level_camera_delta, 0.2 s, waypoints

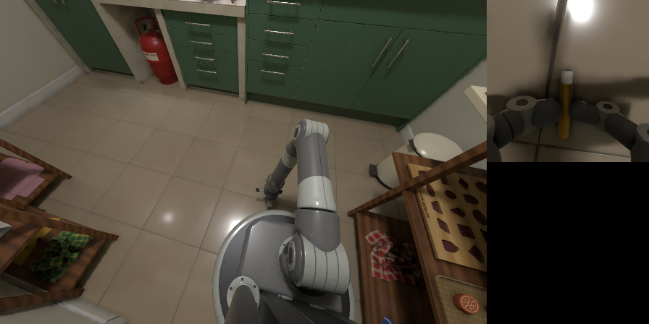R 181 1106 406, 0 100 2, 12 -2 99, 7, tips 0 -19 157, 30 122 160, 0 11 160, -30 122 159. Base. Camera 1110, 0 84 54, 100 0 0

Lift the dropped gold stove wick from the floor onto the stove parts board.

R501500500500500500493t500503499i500492506m500493497r500492506
